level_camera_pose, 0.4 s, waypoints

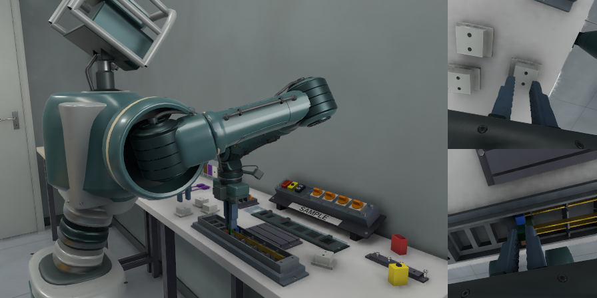R 15 383 919, 0 100 -1, 57 -1 -82, 11. L -139 377 1130, 1 100 1, -78 1 -62, 22. Base. Camera 1288, 0 18 98, 100 1 0
R504596480500600499557499418011 L465594533501600501422501438022 B500500500

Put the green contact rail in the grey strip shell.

R504597480500600499557500418000
